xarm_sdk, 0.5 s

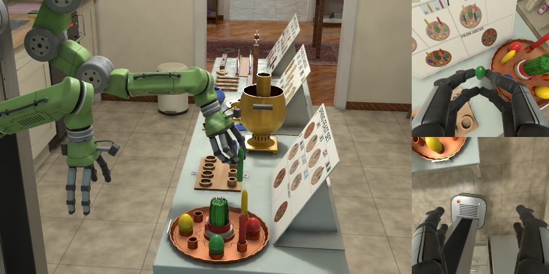R 312 -158 202, 4 5 -100, 14 -99 -5, 126, tips 18 -74 147, 18 74 147, -18 74 147, -18 -74 147. L 571 237 152, 51 -14 -85, -26 -97 0, 13, tips 18 14 147, 18 -15 147, -18 -7 144, -18 5 143. Base. Camera 950 -1197 869, -29 87 -40, 95 31 0
right.set_servo_cartesian([312.3, -157.7, 201.6, -177.2, -2.7, 7.7])
right.set_gripper_position(850)
right.move_thumb(18.4, -73.8, 146.7)
right.move_index(18.4, 73.7, 146.7)
right.move_middle(-18.4, 73.7, 146.7)
right.move_ring(-18.4, -73.7, 146.7)
left.set_servo_cartesian([570.7, 236.8, 152.3, 179.9, -31.7, -14.8])
left.set_gripper_position(86)
left.move_thumb(18.2, 13.6, 146.6)
left.move_index(18.4, -15.1, 146.7)
left.move_middle(-18.4, -7.3, 143.8)
left.move_ring(-18.4, 5.3, 143.3)
base.move(0.0, 0.0, 0.0)

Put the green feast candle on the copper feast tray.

right.set_servo_cartesian([312.2, -157.7, 201.6, -177.1, -2.8, 7.7])
right.move_index(18.4, 73.6, 146.7)
right.move_middle(-18.4, 73.6, 146.7)
left.set_servo_cartesian([544.5, 129.2, 160.2, 180.0, -31.7, -15.0])
left.set_gripper_position(3)
left.move_thumb(18.2, 3.1, 142.6)
left.move_index(18.4, -0.2, 140.8)
left.move_middle(-18.4, -2.5, 141.7)
left.move_ring(-18.4, 0.6, 141.3)
base.move(0.1, 0.0, 0.0)
